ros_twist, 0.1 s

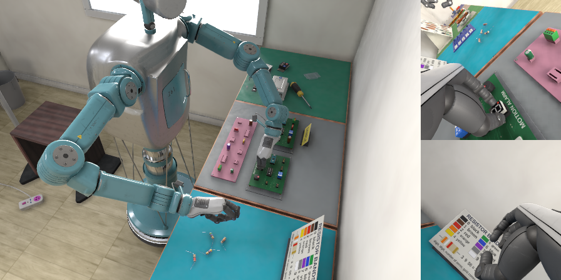R 482 -410 161, 61 10 -79, 78 14 62, 10, tips 17 29 107, 18 65 108, 6 43 74. L 507 -53 22, 0 -2 -100, 1 100 -2, 4, tips 16 -33 123, 16 -59 125, 7 -44 63. Base. Camera 594 -904 1020, -23 66 -72, 94 33 0

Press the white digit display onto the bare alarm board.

right_twist: {linear: {x: 0.000, y: 0.000, z: 0.000}, angular: {x: 0.00, y: 0.00, z: 0.00}}
right_gripper: {position: 0.010}
right_thumb: {thumb_x: 0.000, thumb_y: 0.000, thumb_z: 0.000}
right_index: {index_x: 0.000, index_y: 0.000, index_z: 0.000}
right_middle: {middle_x: 0.000, middle_y: 0.000, middle_z: 0.000}
left_twist: {linear: {x: -0.004, y: 0.012, z: -0.017}, angular: {x: 0.00, y: 0.00, z: 0.00}}
left_gripper: {position: 0.000}
left_thumb: {thumb_x: 0.000, thumb_y: 0.000, thumb_z: 0.000}
left_index: {index_x: 0.000, index_y: 0.000, index_z: 0.000}
left_middle: {middle_x: 0.000, middle_y: -0.010, middle_z: -0.011}
cmd_vel: {linear: {x: 0.000, y: 0.000}, angular: {z: 0.00}}
